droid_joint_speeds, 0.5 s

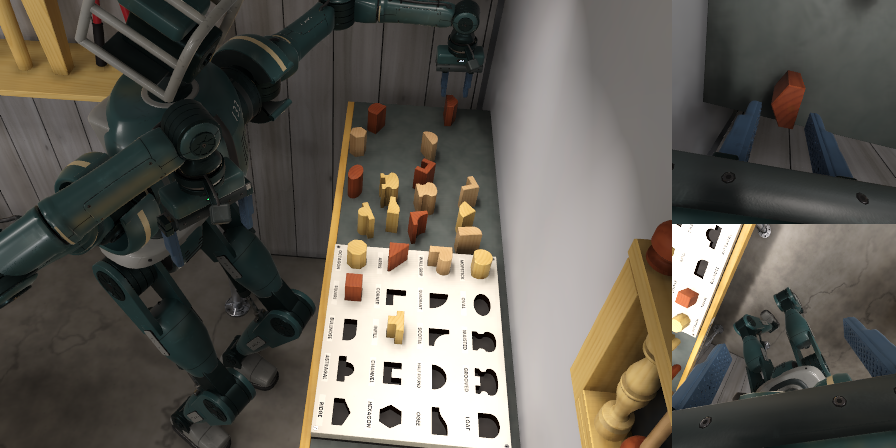R joints 149 54 -102 114 -43 108 -95, 290 -219 367, 0 0 -100, -35 -94 0, 110. L joints 85 93 -85 73 90 -89 -82, 330 662 94, 1 0 -100, -88 -47 -1, 44. Torso joints 347. Base. Camera 783 -690 1124, -34 58 -74, 86 51 1

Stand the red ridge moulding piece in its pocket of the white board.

[0.00, 0.00, 0.00, 0.00, 0.00, 0.00, 0.00, 0.00, -0.15, -0.01, -0.12, -0.01, 0.09, 0.25, -0.01, 0.60, 0.000, 0.000, 0.000, 0.000]
